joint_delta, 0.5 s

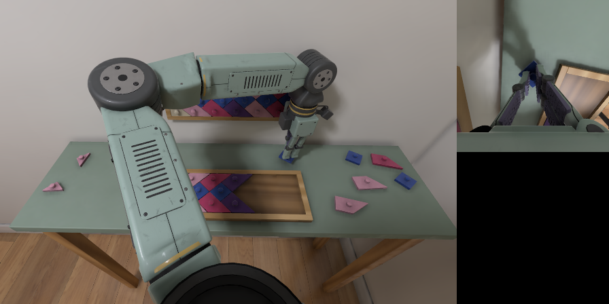R joints -35 108 90 107 73 84 6, 674 -163 42, 0 0 -100, -98 -22 0, 10. Torso joints 582. Base. Camera 235 2 510, 67 2 -74, 3 -100 0

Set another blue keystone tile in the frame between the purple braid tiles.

R365488392630474562532490 B500500500
